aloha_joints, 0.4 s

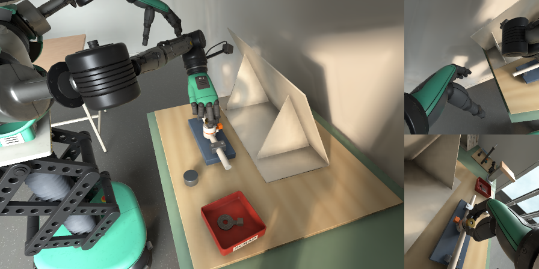R joints 118 42 -115 91 83 -109 145, 523 -296 93, -1 -1 -100, -19 -98 1, 18, tips 15 32 124, 24 64 126, 6 67 125, -10 43 56, -22 42 51. L joints 115 18 -79 98 71 -97 77, 496 -41 261, 0 0 -100, -100 0 0, 96, tips 15 12 123, 21 -106 124, 4 -106 125, -13 -107 122, -28 -104 102. Torso joints 221. Camera 268 -786 533, 31 67 -67, 89 -46 -5
[2.008, 0.322, -1.381, 1.715, 1.241, -1.687, 1.342, 1.00, 0.015, 0.012, 0.123, 0.021, -0.106, 0.124, 0.004, -0.106, 0.125, -0.013, -0.107, 0.122, -0.028, -0.104, 0.102, 2.052, 0.728, -2.014, 1.591, 1.451, -1.899, 2.524, 0.19, 0.015, 0.032, 0.124, 0.024, 0.064, 0.126, 0.006, 0.067, 0.125, -0.010, 0.043, 0.056, -0.022, 0.042, 0.051, 0.221]

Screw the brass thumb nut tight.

[2.007, 0.324, -1.381, 1.717, 1.241, -1.686, 1.342, 1.00, 0.015, 0.012, 0.123, 0.021, -0.106, 0.124, 0.004, -0.106, 0.125, -0.013, -0.107, 0.122, -0.028, -0.104, 0.102, 2.058, 0.738, -2.013, 1.617, 1.430, -1.883, 2.476, 0.17, 0.015, 0.032, 0.124, 0.024, 0.064, 0.126, 0.006, 0.067, 0.125, -0.010, 0.043, 0.056, -0.021, 0.041, 0.051, 0.221]
